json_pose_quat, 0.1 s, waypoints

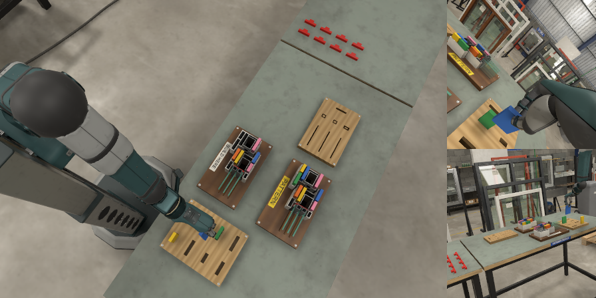R 50 -508 1039, -6 -20 -98, 3 -98 20, 6, tips 15 35 124, 21 56 125, 4 56 125. Base. Camera 2 -581 1960, 29 16 -94, 53 -85 2
{"arm": {"position": [0.050, -0.508, 1.039], "rotation": [0.100, 0.994, 0.011, -0.032], "gripper": 0.006, "thumb": [0.015, 0.035, 0.124], "index": [0.021, 0.056, 0.125], "middle": [0.004, 0.056, 0.125]}, "base": [0.000, 0.000, 0.000]}

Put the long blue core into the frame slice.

{"arm": {"position": [0.036, -0.424, 1.040], "rotation": [0.174, 0.983, 0.007, -0.060], "gripper": 0.000, "thumb": [0.016, 0.048, 0.120], "index": [0.020, 0.048, 0.123], "middle": [0.004, 0.052, 0.124]}, "base": [-0.001, 0.000, 0.001]}
